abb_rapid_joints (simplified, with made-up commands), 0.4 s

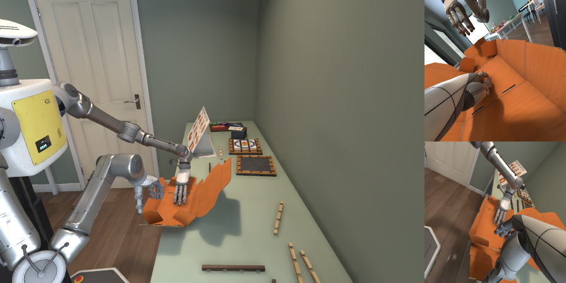R joints 23 28 -44 132 41 -90 4, 446 -53 951, -4 -10 -99, 39 91 -11, 98, tips 9 -5 134, 25 107 135, 6 111 136, -11 111 131. L joints 28 39 -38 76 94 -70 -84, 555 241 758, -1 -13 -99, 13 98 -13, 35, tips 31 -108 96, 29 -154 105, 4 -163 113, -19 -156 106. Torso joints 836. Base. Camera 651 -824 1524, 7 92 -39, 100 -9 -2
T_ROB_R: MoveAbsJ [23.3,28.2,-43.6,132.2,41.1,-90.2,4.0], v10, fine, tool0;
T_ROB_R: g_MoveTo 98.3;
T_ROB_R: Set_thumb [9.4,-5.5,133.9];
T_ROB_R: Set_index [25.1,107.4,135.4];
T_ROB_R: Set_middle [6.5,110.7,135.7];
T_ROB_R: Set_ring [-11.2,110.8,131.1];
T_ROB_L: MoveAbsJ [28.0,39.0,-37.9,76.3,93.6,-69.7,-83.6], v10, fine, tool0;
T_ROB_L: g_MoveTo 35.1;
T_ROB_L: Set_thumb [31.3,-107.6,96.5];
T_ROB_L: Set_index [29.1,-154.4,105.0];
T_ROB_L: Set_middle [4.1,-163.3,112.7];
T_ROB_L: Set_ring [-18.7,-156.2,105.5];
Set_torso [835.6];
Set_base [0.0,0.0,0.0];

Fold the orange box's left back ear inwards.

T_ROB_R: MoveAbsJ [24.3,27.2,-44.0,130.2,41.5,-88.9,2.9], v30, fine, tool0;
T_ROB_R: g_MoveTo 83.4;
T_ROB_R: Set_thumb [10.2,1.8,134.3];
T_ROB_R: Set_index [25.0,99.6,135.6];
T_ROB_R: Set_middle [6.4,100.3,135.6];
T_ROB_R: Set_ring [-11.2,100.8,131.1];
T_ROB_L: MoveAbsJ [25.7,47.5,-38.4,94.3,85.2,-68.0,-63.9], v200, fine, tool0;
T_ROB_L: g_MoveTo 31.0;
T_ROB_L: Set_thumb [30.3,-105.6,100.5];
T_ROB_L: Set_index [29.2,-155.1,104.5];
T_ROB_L: Set_middle [4.7,-151.0,124.7];
T_ROB_L: Set_ring [-18.9,-156.2,105.6];
Set_base [0.1,0.1,0.0];
